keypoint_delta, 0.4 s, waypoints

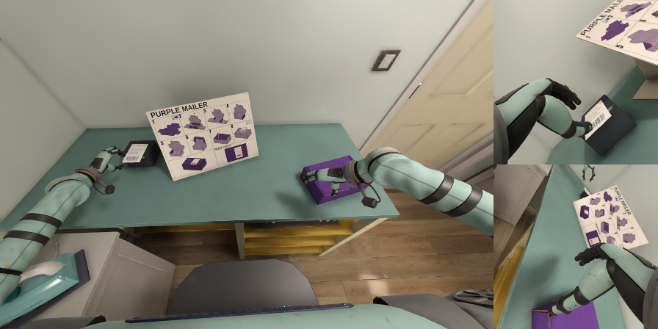R 243 474 288, 5 100 8, -87 0 49, 80, tips 12 -7 104, 18 86 105, 4 86 105. L -491 489 422, 1 78 63, -2 63 -78, 34, tips 13 -16 104, 18 -63 105, 3 -63 105. Base. Head -3 49. Camera 623, 0 77 63, 100 0 0

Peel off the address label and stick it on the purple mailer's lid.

R500500500t500500500i500500500m500500500 L492504503495497503490495502t500500500i500500500m500500501 B500500500
